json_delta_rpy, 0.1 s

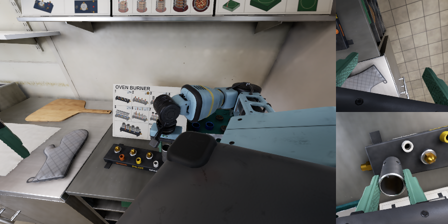R 308 -329 112, 0 0 -100, 92 40 0, 38. L 431 31 340, 0 0 -100, 0 100 0, 110. Base. Head -55 36. Camera 120 -72 537, 46 -66 -59, -82 -57 0

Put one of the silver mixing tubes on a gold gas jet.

{"right": {"position": {"x": 0.2, "y": -0.2, "z": -2.5}, "grip": 0.26}}
